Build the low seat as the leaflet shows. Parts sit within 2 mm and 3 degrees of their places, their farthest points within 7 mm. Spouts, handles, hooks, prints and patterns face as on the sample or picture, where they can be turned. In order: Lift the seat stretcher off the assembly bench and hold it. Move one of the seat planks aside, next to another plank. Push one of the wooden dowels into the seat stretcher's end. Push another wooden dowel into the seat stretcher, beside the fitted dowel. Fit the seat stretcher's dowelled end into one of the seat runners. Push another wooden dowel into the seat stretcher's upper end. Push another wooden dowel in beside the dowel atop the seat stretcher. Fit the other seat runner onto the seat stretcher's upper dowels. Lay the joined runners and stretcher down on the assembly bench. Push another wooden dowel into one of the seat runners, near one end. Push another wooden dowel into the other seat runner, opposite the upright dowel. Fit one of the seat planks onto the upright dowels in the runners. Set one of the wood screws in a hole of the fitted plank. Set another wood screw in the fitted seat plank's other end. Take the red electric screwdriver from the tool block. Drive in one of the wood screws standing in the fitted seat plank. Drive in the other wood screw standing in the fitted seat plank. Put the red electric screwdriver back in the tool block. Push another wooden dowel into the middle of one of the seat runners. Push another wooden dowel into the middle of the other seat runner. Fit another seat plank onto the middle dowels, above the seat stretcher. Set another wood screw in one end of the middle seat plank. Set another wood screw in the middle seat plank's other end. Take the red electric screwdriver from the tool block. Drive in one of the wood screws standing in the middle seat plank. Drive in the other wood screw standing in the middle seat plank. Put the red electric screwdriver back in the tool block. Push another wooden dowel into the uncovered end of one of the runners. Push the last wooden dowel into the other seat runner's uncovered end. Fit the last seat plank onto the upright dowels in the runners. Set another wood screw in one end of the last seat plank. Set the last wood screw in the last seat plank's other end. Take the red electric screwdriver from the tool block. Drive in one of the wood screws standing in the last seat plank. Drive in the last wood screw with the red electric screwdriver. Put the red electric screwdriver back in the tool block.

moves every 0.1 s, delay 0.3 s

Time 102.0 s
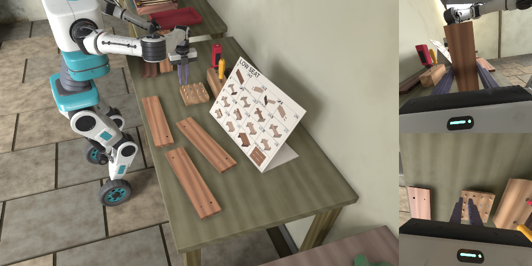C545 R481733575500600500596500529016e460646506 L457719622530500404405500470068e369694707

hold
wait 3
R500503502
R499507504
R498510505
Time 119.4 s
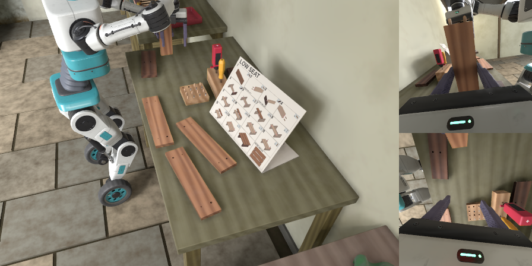C545 R471699601500600501600500501101e462628526 L456708653530500404404500470068e364684714

R516531465500512500500
R516530466500512500500e493513476
R515529467499512500500
R512522476499509499500
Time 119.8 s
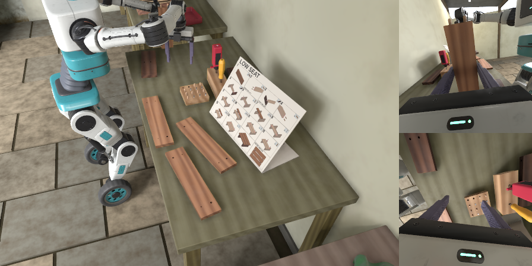C545 R477711588500600501599500485101e461636513 L456704662530500405405500470068e365682715

R507514485500505499500 L500499500
R503506493
R501502497500501500500
R500500500
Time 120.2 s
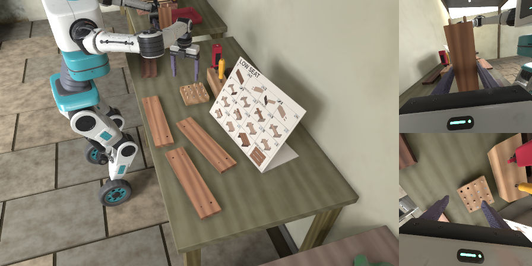C545 R484724574500600500594500467101e458642504 L456704662530500404404500470068e365682715

hold
hold
hold
B500500503
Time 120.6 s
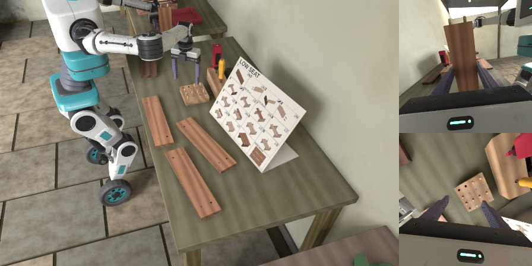C545 R485727571500600500593500464101e458643503 L456704662530500404404500470068e365682715

B501500512
B503500525
R500500501 B505500538
R500500502 B506500550
L499500501 B507500559
